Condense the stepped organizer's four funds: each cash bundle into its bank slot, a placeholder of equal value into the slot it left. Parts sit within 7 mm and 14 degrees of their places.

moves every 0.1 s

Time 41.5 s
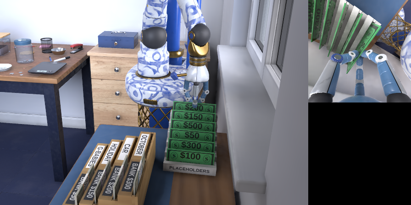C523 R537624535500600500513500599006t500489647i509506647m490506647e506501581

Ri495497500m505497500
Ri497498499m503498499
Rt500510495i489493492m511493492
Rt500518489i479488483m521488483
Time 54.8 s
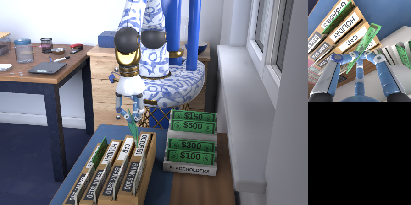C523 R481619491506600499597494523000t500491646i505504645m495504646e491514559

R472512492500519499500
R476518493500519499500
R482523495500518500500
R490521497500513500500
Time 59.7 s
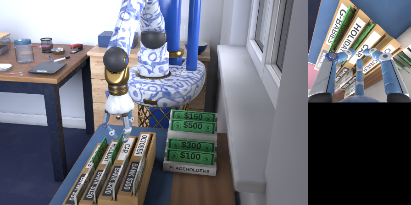C523 R475633489505600497600495500024t500480647i517510647m483510647e489520552

R526492504500481500500
R526494504501482500500
R526495504501482501500
R527496505500482501500
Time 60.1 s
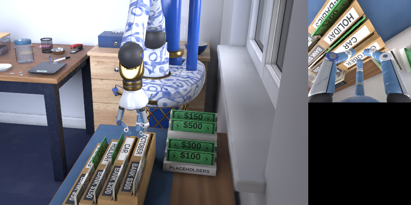C523 R486630491504600499596496528024t500480647i517510647m482510647e493517555

R526497505500481500500
R526497504500481500500
R526498504500482501500
R526498504500482501500
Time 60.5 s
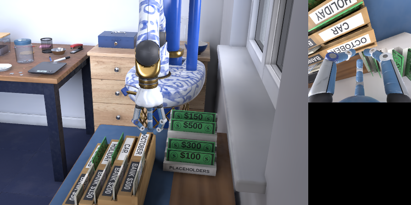C523 R496629492503600499586497551024t500480647i517510647m482510647e496515557

R527497504500482500500
R526497504500482500500
R526498505500482500500
R526498505500482501500
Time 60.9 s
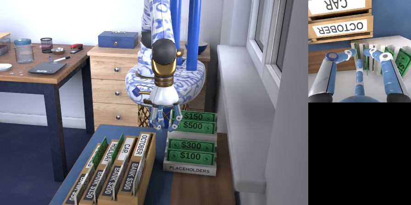C523 R509628495502600500567498574024t500480647i517510647m482510647e499514558

R526498504500482501500
R527498504500482500500
R526500504500482500500e511500500
R526501504500482500500
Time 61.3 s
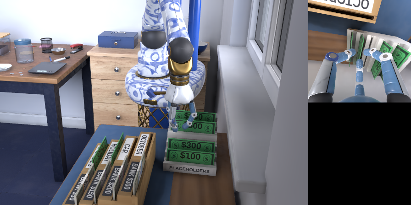C523 R520627496501600501544499590024t500480647i517510647m482510647e503514558

R526503504500481501500
R525507504500481501500
R520510504500484500500
R511512502499490500500
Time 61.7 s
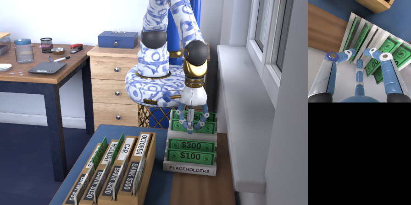C523 R530629498500600501521499598024t500480647i517510647m482510647e507516556

R504510501499494500500
hold
hold
hold
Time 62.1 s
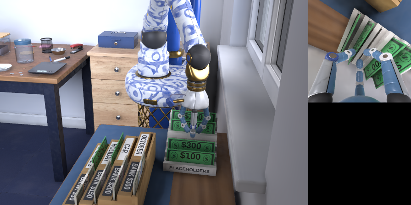C523 R532633498500600500513500599024t500480647i517510647m482510647e508517555

R500500500
hold
hold
R499506499
R499513498t500504500i497498500m503498500
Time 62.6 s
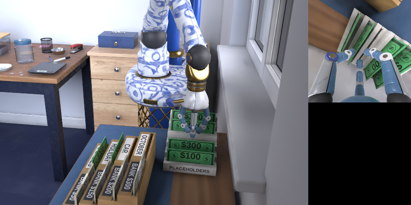C523 R532634498500600500513500599024t500480647i517510647m482510647e508517555

R499517498500500499500t500506500i495497500m504497500
R499516499t500506500m504497500
R499513500t500506500i495497500m505497500
R500509500t500506500i495497500m505498500
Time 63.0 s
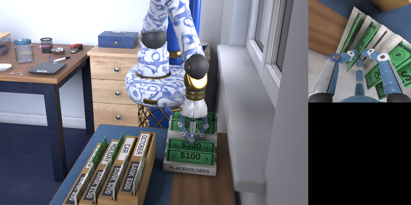C523 R532640498500600500514500599014t500486647i513508647m486508647e508521551

Rt500506500i495497500m505497500
Rt500501500i495497500m505497500
Rt500500499i494496499m505497499
Rm506496499
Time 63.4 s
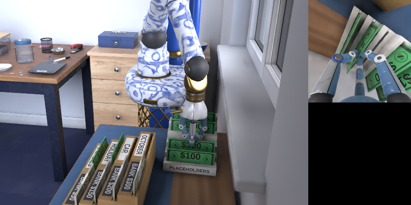C523 R532641498500600500513500599004t500488648i508505648m491505647e508521551

Rt500508497i493496496m506496496
Rt500517492i484490488m516490489
Rt500524486i474485478m525485479
R500500500t500525484i473483475m527484476
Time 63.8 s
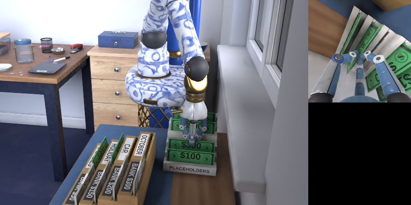C523 R532642498500600500513500599000t500491647i505504646m494504646e508521551

R500498500i473484476m526484477
R500491501
R500482501
R499474500
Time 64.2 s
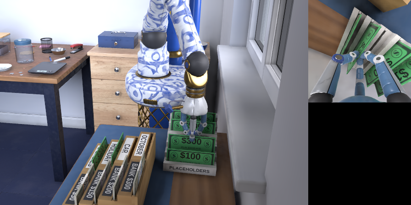C523 R532636498500600500513500599000t500491646i505504646m494504646e507520553

R497469499501502500500
R494470498501508500500
R491476498501515499500
R486481496500518499500
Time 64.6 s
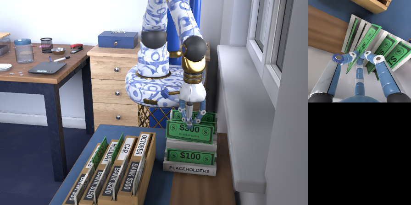C523 R529626497501600500525499597000t500491646i505504646m494504646e505514558

R482484495500518499500
R479488495501518500500e497496505
R477492495501518500500e497498503
R476494494501518499500e495499501
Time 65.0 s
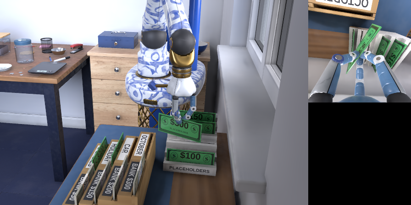C523 R519620495502600500553498585000t500491646i505504646m494504646e503512560

R475495494501518499500
R476495494500519500500
R477496494500518500500
R476495494500518499500
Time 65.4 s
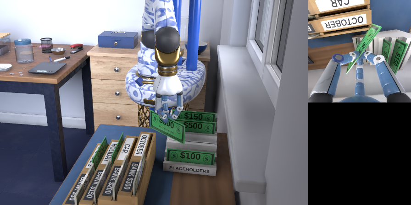C523 R510618492503600500572497570000t500491646i505504646m494504646e500512560

R476495495501518499500
R476495495501518500500
R477495494500518500500
R476495494500518499500
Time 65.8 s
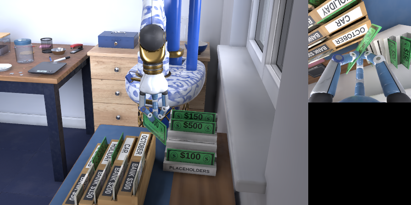C523 R499616489505600500589496545000t500491646i505504646m494504646e497512560

R476495495500518499500
R476497495501518500500
R476499494501518500500
R477505494500519499500
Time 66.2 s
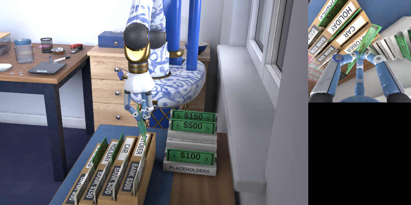C523 R490615487506600500597495522000t500491646i505504646m494504646e494514559

R481512496500519499500
R487518498500518500500
R492520498500517500500
R496518499500513500500
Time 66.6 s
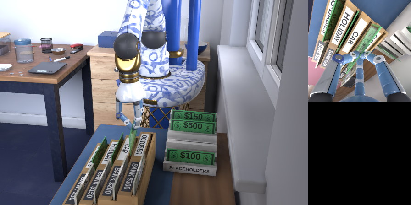C523 R483623486507600498599493492000t500491646i505504646m494504646e493517555

R499514500500508500500
R500508501
hold
R500499500500500500500
hold
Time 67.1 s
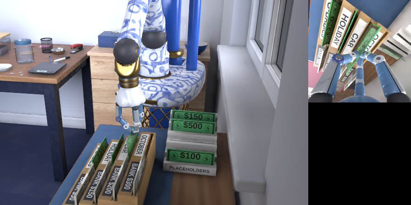C523 R483626486506600498599493487000t500491646i505504646m494504646e493518553

hold
hold
R500501501
R501503501500499502500
R501505501500499503500
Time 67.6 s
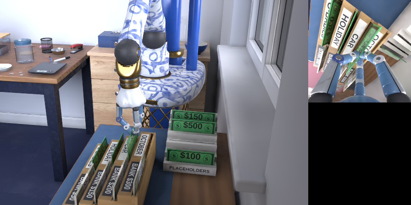C523 R483627486505600498599495488000t500491646i505504646m494504646e493518553

R501505501
R500505501500500501500
R499505501
R500506500
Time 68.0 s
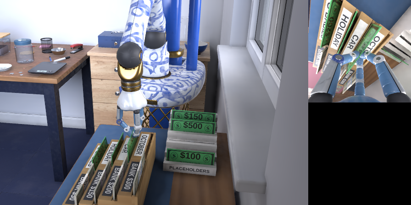C523 R483629486503600498599496488000t500491646i505504646m494504646e494519552

R500506500
R500505500
R500505500
R500505500
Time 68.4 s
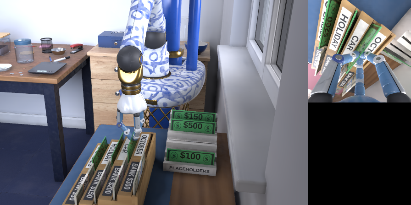C523 R483632486503600498599496488000t500491646i505504646m494504646e494520551

R500505500
R500505501
R500505500
R500505500
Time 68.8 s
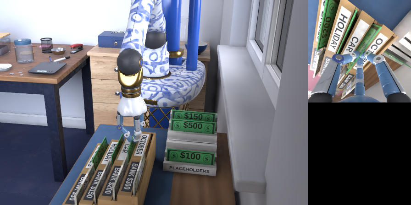C523 R483634486503600498599496488000t500491646i505504646m494504646e494521550

R500505500
R500504500
R499502500
hold
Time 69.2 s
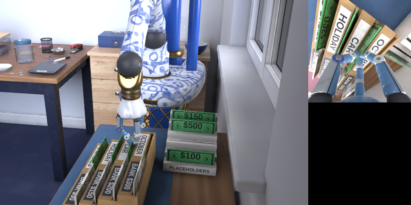C523 R483636486503600498599496488000t500491646i505504646m494504646e493522550

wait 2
Rt500516491i482488486m518489487
R500499500t500504498i495497497m505497497
Rt500499500i501500500m499500500
Rt500499500i501501500m499500500
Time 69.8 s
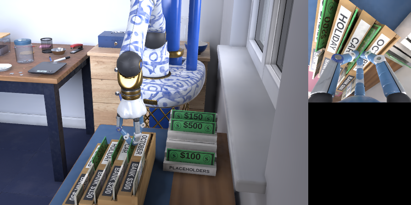C523 R483636486503600498599496488002t500489647i506505647m493505647e493522550

Rt500499499i501501499m499501499
Rt500499499i502501499m498501499
Rt500494499i507503500m494503500
R500494500t500489499i510505500m491504500
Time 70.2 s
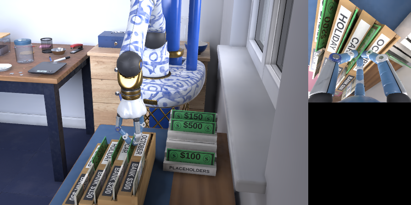C523 R483635486503600498599496488011t500485646i510507646m489507646e493522550

R501485501t500492500m492504501e505493506
R504480504500496500500t500497501
R510480508500489500500i503501501
R516482512500484501500t500501500
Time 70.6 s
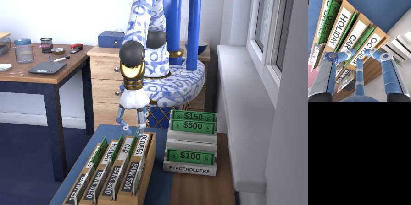C523 R485628488503600498600496496024t500479647i517511646m483510647e495518554

R520485515500482501500m499500500
R522488516500482500500
R521491516501482500500
R522492517501482500500
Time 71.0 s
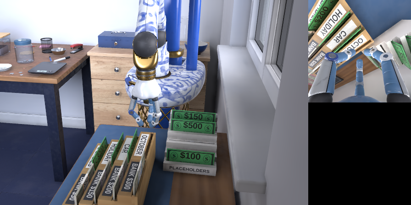C523 R494623494503600498597498523025t500480646i518511647m482510647e497512561

R523493517500482500500
R522493517500482500500
R522494517500482501500
R522494518500481501500
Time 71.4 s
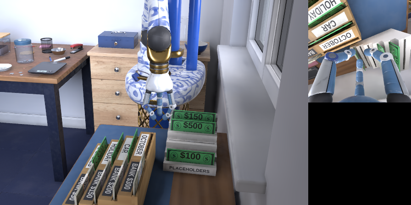C523 R505620503502600499586499551025t500480646i518511647m482510647e499507567

R523494518501481500500
R522494517501482500500
R522494516500482500500
R523494517500482500500
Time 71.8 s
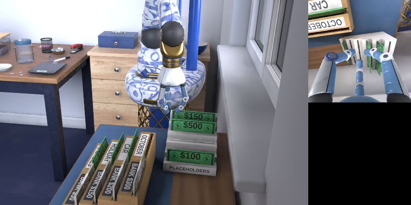C523 R515617510502600499569499573025t500480646i518511647m482510647e501504573

R523494518501482500500
R522495517501482500500
R522495517500482500500
R523496517500482501500
